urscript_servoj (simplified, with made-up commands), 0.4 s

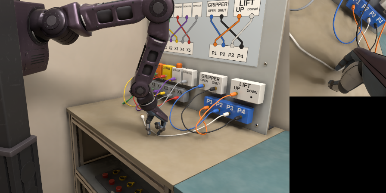R joints -21 108 -58 126 -8 -42 159, 202 -440 16, -5 17 -98, 58 -79 -17, 16, tips 12 19 104, 13 58 105, 5 37 62, -9 34 55, -18 33 49. Torso joints 736. Base. Camera -652 -627 408, 93 25 -28, 26 -97 1
servoj([-0.3674, 1.8850, -1.0043, 2.2004, -0.1349, -0.7404, 2.7826])
rq_move(204)
set_thumb([0.012, 0.019, 0.104])
set_index([0.013, 0.058, 0.105])
set_middle([0.005, 0.037, 0.062])
set_ring([-0.009, 0.034, 0.055])
set_little([-0.018, 0.033, 0.049])
set_torso([0.736])
set_base([0.000, 0.000, 0.0000])

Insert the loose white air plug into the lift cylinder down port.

servoj([-0.1926, 1.8835, -1.2747, 2.1364, -0.2555, -0.6740, 2.8521])
rq_move(196)
set_index([0.012, 0.063, 0.106])
set_middle([0.005, 0.036, 0.062])
set_little([-0.018, 0.034, 0.049])
set_torso([0.738])
